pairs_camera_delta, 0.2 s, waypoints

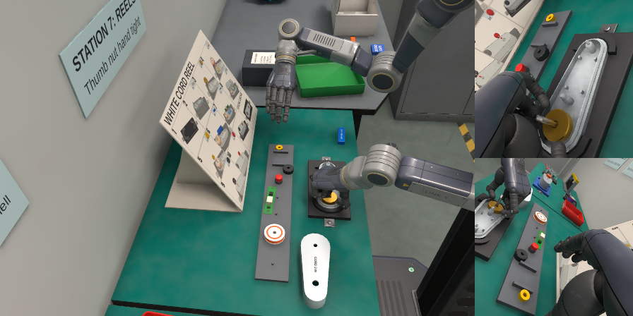R 139 -133 1113, -1 91 41, -22 39 -89, 96, tips 15 -12 123, 21 106 124, 4 106 125, -13 107 122, -28 104 102. L 237 104 990, 5 72 69, 69 47 -55, 28, tips 15 -17 107, 16 -77 107, 6 -43 67, -9 -41 60, -21 -40 54. Base. Camera 794, -6 -72 -69

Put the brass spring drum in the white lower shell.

R: position x=+0 y=+0 z=+0 | L: position x=+0 y=-4 z=-4 rotation rx=+0.1 ry=+0.0 rz=+0.0 grip=+1 thumb thumb_x=+0 thumb_y=+1 thumb_z=+0 index index_x=+0 index_y=+0 index_z=+0 middle middle_x=+0 middle_y=+0 middle_z=+0 ring ring_x=+0 ring_y=+0 ring_z=-1 little little_x=+1 little_y=+0 little_z=+0 | base forward=+0 left=+0 turn_left=+0.0
